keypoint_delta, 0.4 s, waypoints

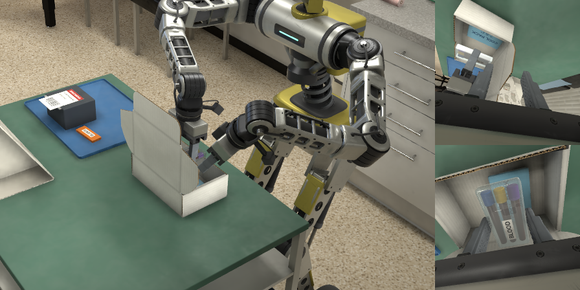R -46 984 1408, -8 100 -5, 64 1 -77, 55. L 22 882 1244, -48 81 34, -56 2 -83, 46. Base. Camera 1093, 2 56 83, 100 -4 0

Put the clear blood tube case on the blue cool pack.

R500568486506500492493499506 L500500500 B500500500
